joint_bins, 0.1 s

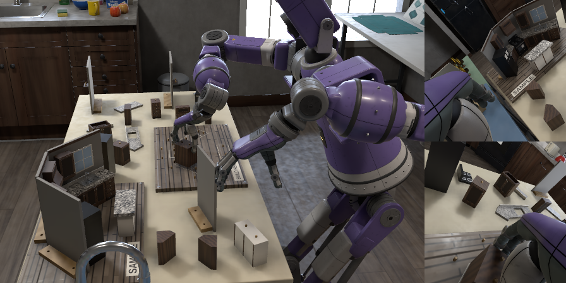R joints 116 40 -108 126 52 -101 132, 445 -159 84, 0 0 -100, 72 -70 0, 53, tips 15 12 125, 24 80 126, 6 80 125, -10 42 56. L joints 93 115 -51 122 107 -64 1, 348 424 289, 0 0 -100, -98 18 0, 96, tips 15 12 123, 21 -106 124, 4 -106 125, -13 -107 122. Torso joints 438. Base. Camera 534 1313 831, -11 -89 -44, -99 12 1

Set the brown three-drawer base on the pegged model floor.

127 128 128 127 127 128 128 101 128 128 128 128 128 128 128 128 128 128 128 128 128 128 128 128 128 128 128 255 128 128 128 128 128 128 128 128 128 128 128 128 128 128 128 128
